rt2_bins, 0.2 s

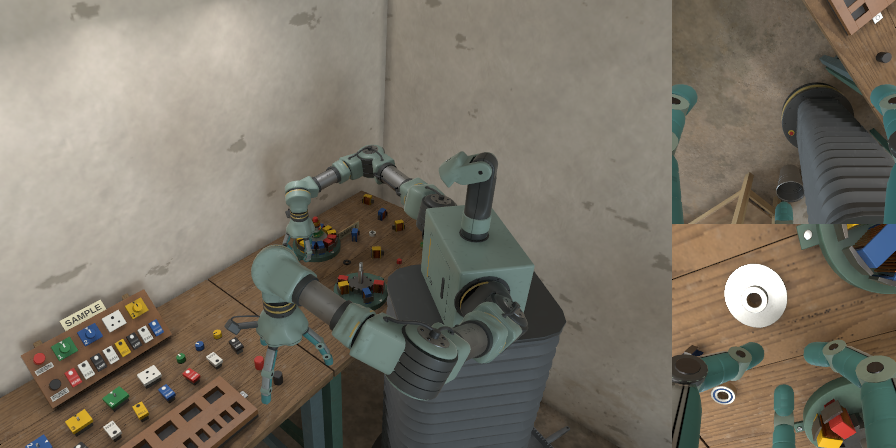R 420 -464 106, 0 0 -100, -99 14 0, 38, tips 0 -27 147, 23 14 147, -23 13 147. L 490 261 381, 0 0 -100, 50 -86 0, 142, tips 0 82 147, 71 -41 147, -71 -41 147. Base. Camera 467 959 1159, -10 -83 -55, -99 13 -2

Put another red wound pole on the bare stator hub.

0 147 108 126 127 128 204 186 128 128 128 128 128 128 128 128 128 128 128 128 128 128 128 0 128 128 128 128 128 128 128 128 128 128 128 128
